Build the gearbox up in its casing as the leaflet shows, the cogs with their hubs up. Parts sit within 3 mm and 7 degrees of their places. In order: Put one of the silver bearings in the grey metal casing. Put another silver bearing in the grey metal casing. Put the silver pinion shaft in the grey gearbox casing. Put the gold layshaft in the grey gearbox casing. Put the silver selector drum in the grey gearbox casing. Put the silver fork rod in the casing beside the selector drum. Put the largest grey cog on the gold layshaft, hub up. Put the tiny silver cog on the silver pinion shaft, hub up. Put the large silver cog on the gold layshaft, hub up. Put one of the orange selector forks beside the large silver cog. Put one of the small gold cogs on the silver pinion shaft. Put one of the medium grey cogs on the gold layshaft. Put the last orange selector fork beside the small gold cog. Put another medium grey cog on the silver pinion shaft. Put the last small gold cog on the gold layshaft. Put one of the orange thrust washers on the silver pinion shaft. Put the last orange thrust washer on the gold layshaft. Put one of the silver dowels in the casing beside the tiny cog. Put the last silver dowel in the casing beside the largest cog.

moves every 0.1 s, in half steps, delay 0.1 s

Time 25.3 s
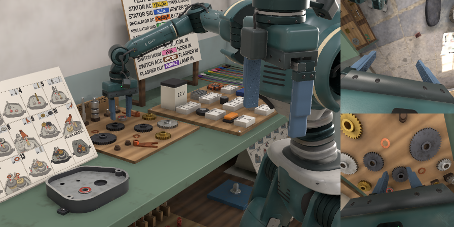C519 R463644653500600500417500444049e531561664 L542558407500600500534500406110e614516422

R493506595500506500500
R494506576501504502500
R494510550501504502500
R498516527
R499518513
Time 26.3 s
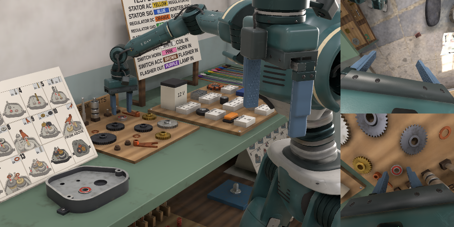C519 R461649677500600500414500449049e527562663 L542558407500600500534500406110e614516422

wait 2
R501508504
R502516506
R501520504
R500516500
R500512500502500499500
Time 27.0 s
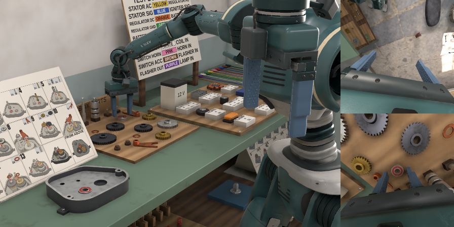C519 R461652678500600500414500449049e526563662 L542558407500600500534500406110e614516422

R500508500
hold
hold
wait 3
R500500500500500500460
R500500500500500500460
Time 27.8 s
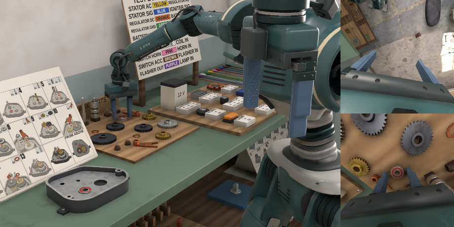C519 R461654678500600501414501449049e525563662 L542558407500600500534500406110e614516422

R500500500500500500460
R500500500500500500461
hold
hold
R502492499
R500476496
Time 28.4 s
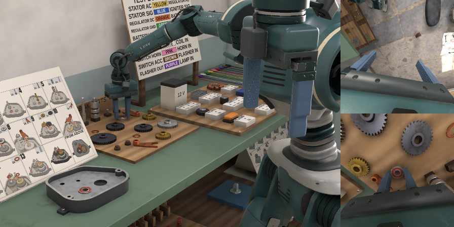C519 R461654678500600501414501449033e525563662 L542558407500600500534500406110e614516422

R503468481
R508472460
R515480436
R519486413
R520488399
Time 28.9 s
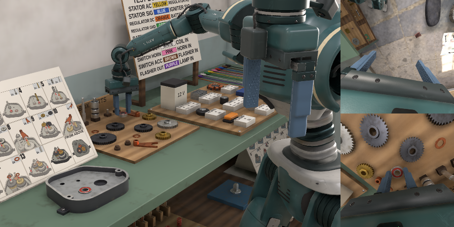C519 R463647669500600501414501449033e531561664 L542558407500600500534500406110e614516422

R517488392
R514490389
R511490388
R507492387
R503492389
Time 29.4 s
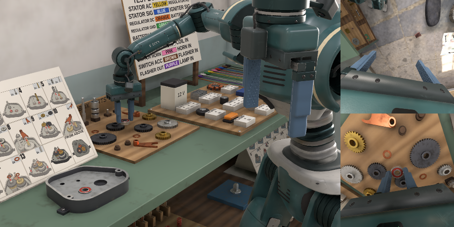C519 R467645640500600501414501449033e531561665 L542558407500600500534500406110e614516422

R501492388
R497494389
R494496388e435506466
R492494389e431504456
R489494390e431506450
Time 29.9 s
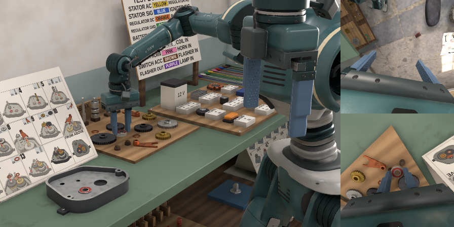C519 R467643610500600501414501449033e517563658 L542558407500600500534500406110e614516422

R488496389e426506439
R485496392
R487496391
R488496389
R487496391
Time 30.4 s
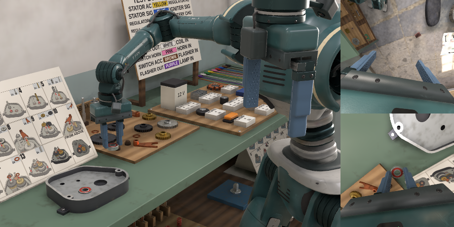C519 R463642580500600501414501449033e498565641 L542558407500600500534500406110e614516422

R486496394
R488498399
R491508413
R492526436
R495534461
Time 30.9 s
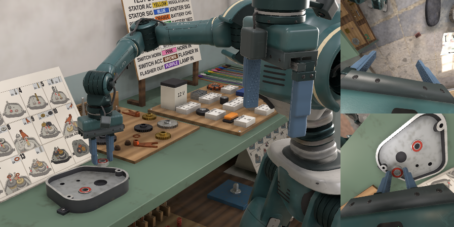C519 R460642552500600501414501449033e486568619 L542558406500600500534500406110e614516422

R497530482
R500524494
R499516498
R500508500
hold
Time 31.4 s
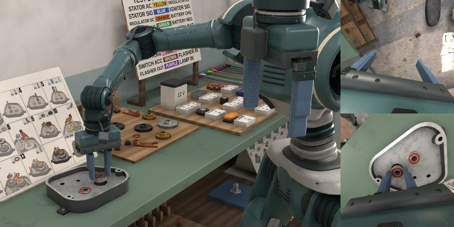C519 R459649547500600501414501449033e484572613 L542558407500600500534500406110e614516422

hold
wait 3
R500502500
R500506500
R502508499502500499500e498496494
R502506499
